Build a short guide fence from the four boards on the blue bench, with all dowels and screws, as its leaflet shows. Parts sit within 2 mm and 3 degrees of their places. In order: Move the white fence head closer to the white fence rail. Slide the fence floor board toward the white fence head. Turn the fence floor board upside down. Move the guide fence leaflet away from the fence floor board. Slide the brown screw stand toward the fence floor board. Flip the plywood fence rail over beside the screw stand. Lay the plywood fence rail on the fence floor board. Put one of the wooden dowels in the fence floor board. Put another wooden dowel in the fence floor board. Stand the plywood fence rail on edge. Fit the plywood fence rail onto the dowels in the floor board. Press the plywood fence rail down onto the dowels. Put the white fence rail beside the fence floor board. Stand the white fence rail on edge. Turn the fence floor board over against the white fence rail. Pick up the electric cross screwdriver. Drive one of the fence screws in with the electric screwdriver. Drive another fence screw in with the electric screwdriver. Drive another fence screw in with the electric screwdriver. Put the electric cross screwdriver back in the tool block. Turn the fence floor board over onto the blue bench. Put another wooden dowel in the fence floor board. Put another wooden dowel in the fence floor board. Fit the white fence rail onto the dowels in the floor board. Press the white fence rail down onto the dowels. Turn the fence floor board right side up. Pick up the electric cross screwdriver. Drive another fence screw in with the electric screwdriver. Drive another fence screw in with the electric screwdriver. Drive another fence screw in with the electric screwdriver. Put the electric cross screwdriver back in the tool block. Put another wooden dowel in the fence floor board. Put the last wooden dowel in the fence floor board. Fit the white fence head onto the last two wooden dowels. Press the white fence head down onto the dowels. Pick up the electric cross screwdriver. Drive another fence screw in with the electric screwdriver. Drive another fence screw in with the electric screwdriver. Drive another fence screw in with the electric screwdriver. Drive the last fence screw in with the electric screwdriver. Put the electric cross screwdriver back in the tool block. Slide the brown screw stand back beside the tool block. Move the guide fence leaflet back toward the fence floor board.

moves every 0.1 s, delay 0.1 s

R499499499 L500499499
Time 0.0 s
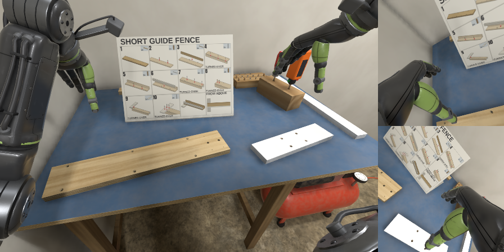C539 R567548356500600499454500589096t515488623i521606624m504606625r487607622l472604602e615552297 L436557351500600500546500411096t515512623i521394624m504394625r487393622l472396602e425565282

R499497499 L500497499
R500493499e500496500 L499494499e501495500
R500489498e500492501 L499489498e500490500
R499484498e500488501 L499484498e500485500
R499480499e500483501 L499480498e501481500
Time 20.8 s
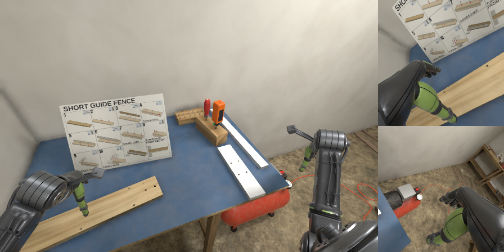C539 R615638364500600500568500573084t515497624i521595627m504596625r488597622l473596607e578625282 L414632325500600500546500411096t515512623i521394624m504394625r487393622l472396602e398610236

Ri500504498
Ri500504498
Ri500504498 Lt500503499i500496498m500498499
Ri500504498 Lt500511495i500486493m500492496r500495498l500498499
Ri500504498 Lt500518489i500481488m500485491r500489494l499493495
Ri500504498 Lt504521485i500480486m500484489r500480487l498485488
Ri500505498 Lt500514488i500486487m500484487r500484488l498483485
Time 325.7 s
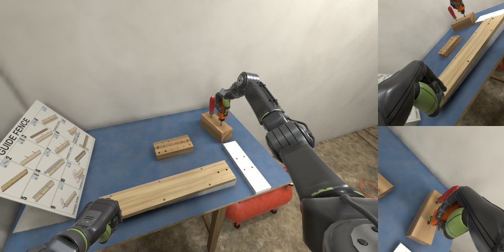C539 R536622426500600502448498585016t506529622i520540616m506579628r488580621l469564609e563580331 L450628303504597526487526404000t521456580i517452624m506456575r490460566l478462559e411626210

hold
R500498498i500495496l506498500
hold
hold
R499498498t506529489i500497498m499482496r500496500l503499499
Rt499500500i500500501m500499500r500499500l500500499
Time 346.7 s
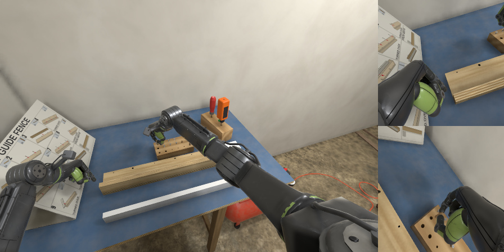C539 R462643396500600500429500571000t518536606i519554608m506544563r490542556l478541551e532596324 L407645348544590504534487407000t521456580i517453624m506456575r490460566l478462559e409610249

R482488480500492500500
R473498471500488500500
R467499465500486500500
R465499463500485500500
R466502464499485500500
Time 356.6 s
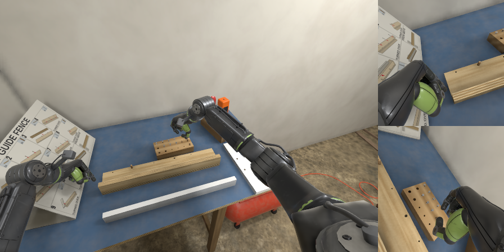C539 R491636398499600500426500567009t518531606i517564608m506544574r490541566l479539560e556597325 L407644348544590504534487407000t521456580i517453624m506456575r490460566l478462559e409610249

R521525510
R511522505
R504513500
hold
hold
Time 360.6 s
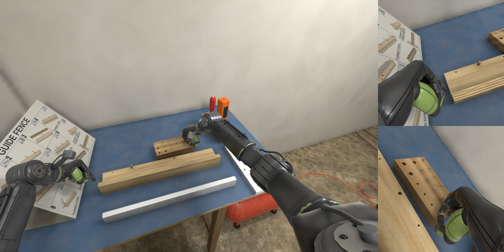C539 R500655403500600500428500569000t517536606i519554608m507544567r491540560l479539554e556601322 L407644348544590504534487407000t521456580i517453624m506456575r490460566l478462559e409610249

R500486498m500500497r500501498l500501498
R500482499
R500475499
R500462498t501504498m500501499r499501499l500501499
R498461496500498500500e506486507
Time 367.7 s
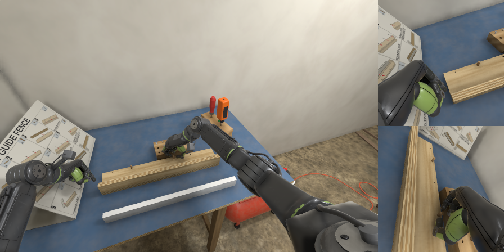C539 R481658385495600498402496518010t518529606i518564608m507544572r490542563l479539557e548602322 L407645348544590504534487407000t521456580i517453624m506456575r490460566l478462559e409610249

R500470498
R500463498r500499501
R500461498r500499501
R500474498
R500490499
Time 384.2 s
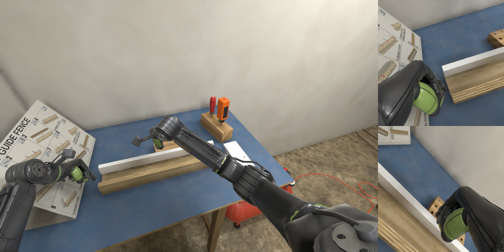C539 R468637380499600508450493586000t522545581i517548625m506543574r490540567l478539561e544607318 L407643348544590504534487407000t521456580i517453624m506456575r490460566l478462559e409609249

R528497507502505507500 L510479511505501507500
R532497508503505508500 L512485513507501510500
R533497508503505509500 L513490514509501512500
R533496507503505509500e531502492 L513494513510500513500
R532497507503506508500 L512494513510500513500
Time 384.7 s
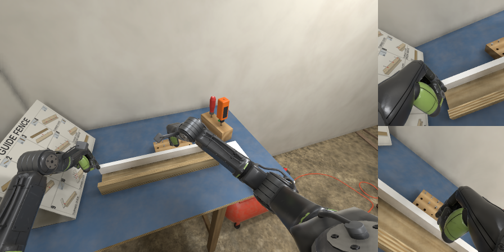C539 R482635385486598512460483590000t521544580i517548624m506543574r490540566l478539560e558610314 L412635356529595514534503406000t521456580i517453624m506456575r490460566l478462559e410608252

R531499508502505508500 L512495513509501512500
R530503507502504507500 L512497513509501512500
R525507506502503504500 L511502512508501510500
R516511504 L509511510
R508512502 L505516506
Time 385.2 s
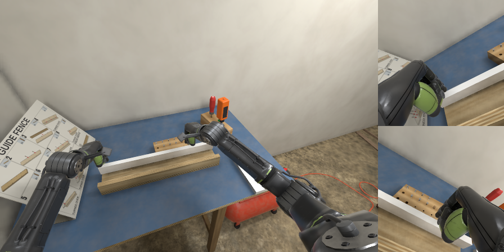C539 R497637390476596517470476592000t521544580i517548624m506543574r490540566l478539560e572611309 L417635364510596528530524408000t521456580i517453624m506456575r490460566l478462559e415611253

R502512500500500500500 L501515502
R500511498 L500512499
R500509498 L499509498
R500508499 L500507498
R500509499i500499500 L500510498
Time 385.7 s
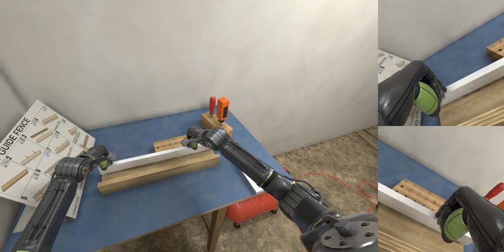C539 R499643390476595518470475592000t521544580i517547624m506543574r490540566l478539560e573613307 L418641366509595529530525408000t521456580i517453624m506456575r490460566l478462559e418612254

R500512498 L500514498i500498501
R500515499 L500516499
R500517499i500501500 L500518499
R500519499 L500521498
R500522499 L500524498i499497501
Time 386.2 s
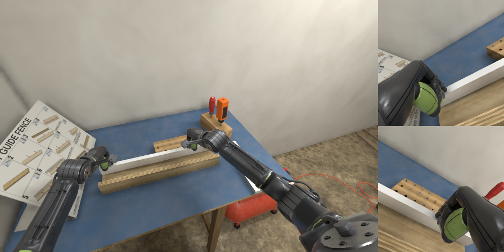C539 R498645392475595520470473592000t521544580i518546624m506543574r490540566l478539560e572614308 L417643368509595531530527408000t521456580i518454624m506456575r490460566l478462559e418613255

R500524499 L500526498i499496501
R499524498 L500526498
hold
Ri499503501 Li499497501
R500522499
hold
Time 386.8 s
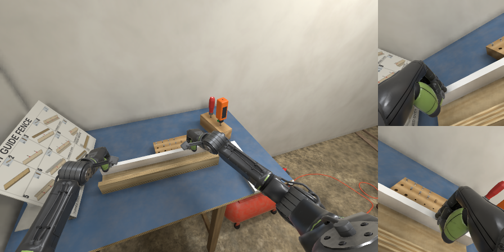C538 R498646393474594521470472591000t521544580i517546624m506543574r490540566l478539560e571614309 L417644368509594532529528409000t521456580i518454624m506456575r490460566l478462559e418613256

Li499495502
Ri499503501
Ri499504501 Li499494502
hold
R500523499 L500525498
R500525499 L500527498i499494502
R500527499 L500528498i499493502
R500528499 L500529498
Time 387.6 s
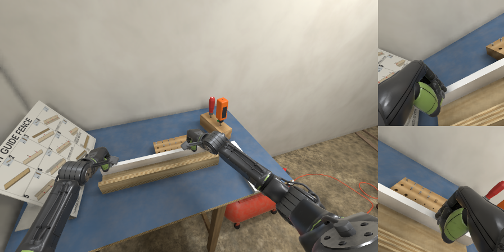C538 R498646393474594521470472591000t521544580i518546624m506543574r490540566l478539560e571614309 L417644369509594532529528409000t521456580i517454624m506456575r490460566l478462559e418613257

R500529499 L500530499
L500529499i499492502
hold
Ri499505502
Ri499508502 Li499493502
hold
Ri499506502
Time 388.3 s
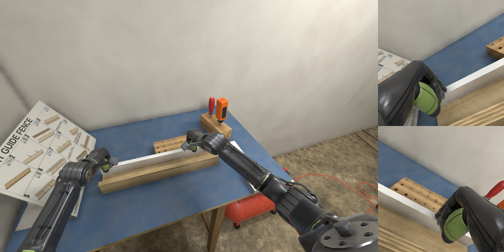C538 R498647394474594521470471591000t521544580i518546624m506543574r490540566l478539560e570615309 L417645369509594532529528409000t521456580i518454624m506456575r490460566l478462559e418613258

hold
Ri499507502
R500526499i499508502 L500526499i499492502
R500522499 L500522499
R500517499i499507502 L500517499
R500510499i499508502 L500511499e497501497
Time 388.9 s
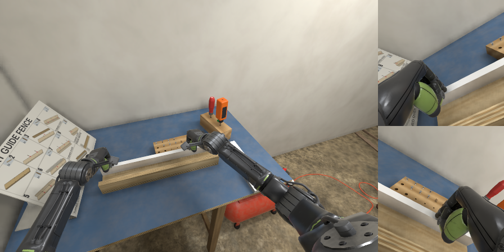C538 R498647394475595520470472591000t521544580i518546624m506543574r490540566l478539560e570615309 L417645369509595531529527408000t521456580i518454624m506456575r490460566l478462559e418613257

R500504499 L500504498e496500497
R500498499i498509502 L499498498i498491502e497499498
R505487500i498510502 L495488497i498491502e494497499
R513473502i498511502 L487475495i498492502
R517467502i500501500 L484468492i500499500
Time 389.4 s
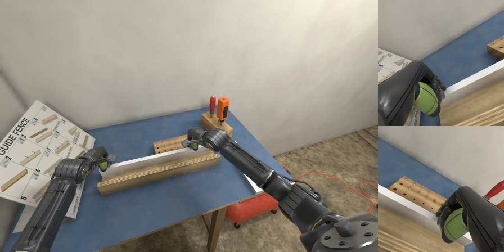C539 R500643391476596517470476592000t521544580i517551625m506543574r490540566l478539560e573613306 L416641365510596528530524408000t521456580i517449625m506456575r490460566l478462559e417612253

R515472501i500497499 L485472492i500502499
R509483501i501496499 L489483495i501504499
R504492501 Li500499500
L498499499i500498501
Li500499500
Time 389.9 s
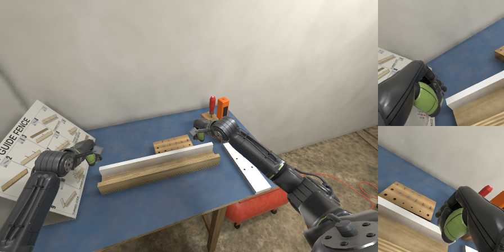C539 R506634393476595517470476592000t521544580i517548625m506543574r490540566l478539560e578608309 L411632363510596528530524408000t521456580i518453624m506456575r490460566l478462559e412609252

hold
hold
L500499498
R499499498
L500500498i499498501
hold
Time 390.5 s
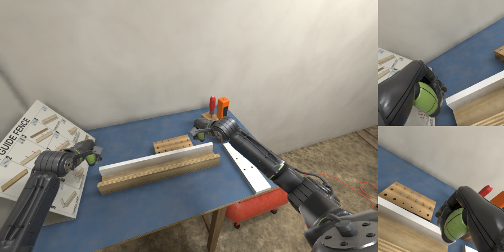C539 R506634392476595517470476592000t521544580i517548625m506543574r490540566l478539560e578608308 L411632363510596528530524408000t521456580i518454624m506456575r490460566l478462559e412609252

hold
hold
R486515494 L514515503
R474529491 L525529506
R479527492 L520527505
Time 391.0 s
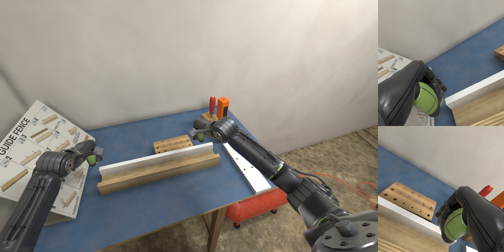C539 R504636392476595518470476592000t521544580i517548625m506543574r490540566l478539560e577609308 L413634364510596528530524408000t521456580i517452624m506456575r490460566l478462559e413610253

R493514497 L507514501
R499508498 L501507498
R500507498 L500507498
R500507498 L500508498
R500507499 L500508499
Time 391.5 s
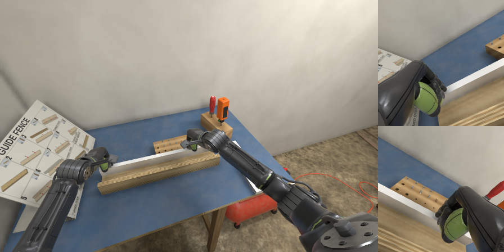C539 R499646390476596517470476592000t521544580i517548625m506543574r490540566l478539560e572614306 L418644365510596528530524408000t521456580i517452624m506456575r490460566l478462559e418613253

R499509499 L500511498
R499512499 L500515498
R499516499 L500518498
R499519499 L500521498i500499500
L500522499
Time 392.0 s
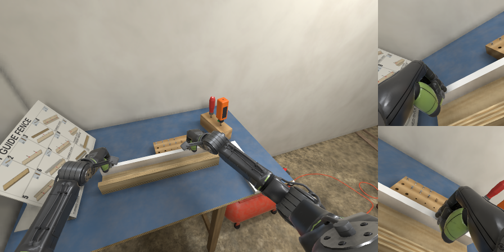C539 R498647392475595520470473592000t521544580i517547624m506543574r490540566l478539560e571614307 L417644367509595531530527408000t521456580i517453624m506456575r490460566l478462559e418613255

hold
Ri499500500 Li500497501
L500522498i499496502
R500519499
Li499497501
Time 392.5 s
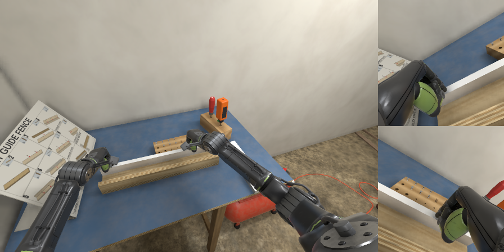C539 R498647393475595520470472591000t521544580i517547624m506543574r490540566l478539560e571615308 L417644368509595531529528408000t521456580i518453624m506456575r490460566l478462559e418613256

hold
hold
R500523499 L500524498
R500526499 L500527498i499496501
R500529499 L500530498
R500532499i499502501 L500532498i499497501
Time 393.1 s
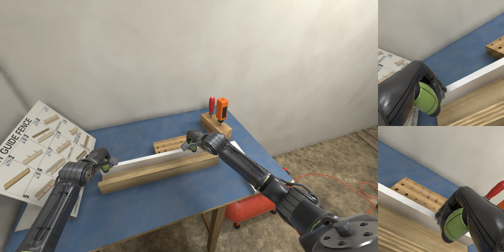C538 R498647393474594521470471591000t521544580i517547624m506543574r490540566l478539560e570615308 L417645368509594532529528409000t521456580i517454624m506456575r490460566l478462559e418613256

R500533499 L500533499
Ri499503501
Li499496501
Li499495502
Ri499504501 Li499496502
hold
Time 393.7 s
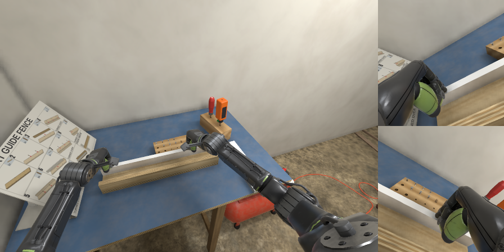C538 R497647395474594522470471591000t521544580i517546624m506543574r490540566l478539560e569615310 L417645370509594533529529409000t521456580i518455624m506456575r490460566l478462559e418613258

R500532498 Li499494502
Li499493502
R500531498 L501532497
R500528498e502501497 L501528497i499492503
R500523498 L500523498
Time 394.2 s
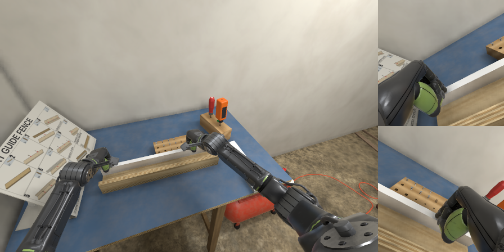C538 R497647395474594522470471591000t521544580i518546624m506543574r490540566l478539560e569615309 L417645370509594533529529409000t521456580i518455624m506456575r490460566l478462559e418613258

R500517498i499505502 L500517499i499492502
R500510498 L500510498i499493502
R500503498i499506502 L500504498i499494502
R502495498 L499495498i499494502
R509482500i499505501 L492483496i499495502
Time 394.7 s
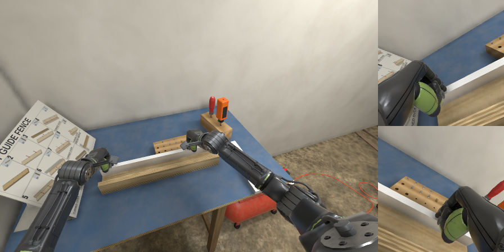C539 R498647391476595518470474592000t521544580i517547624m506543574r490540566l478539560e572614307 L418644366509595529530525408000t521456580i517452624m506456575r490460566l478462559e418613254

R516469503i500501500 L485470494i499500500
R517467502i500498499 L483469491i500504499
R514475501i500499500 L486476492i501505499
R507487500i500501501 L491487496
R501495500
